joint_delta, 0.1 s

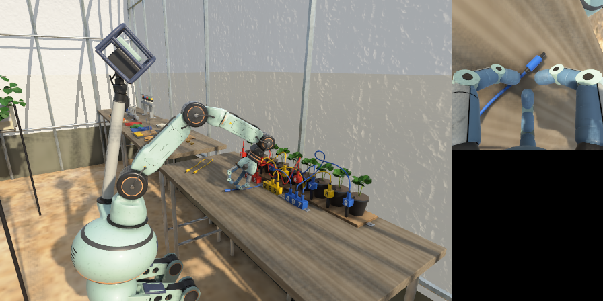R joints 16 26 81 5 95 -120, 402 -107 28, -55 19 -82, -11 95 29, 23, tips 0 -20 133, 17 9 133, -17 10 133. Torso joints 68. Base. Camera -234 -1079 561, 50 81 -30, 85 -52 -1

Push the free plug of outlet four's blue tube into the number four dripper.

R500498507500495500499t500500500i500500500m500500500 B500500500
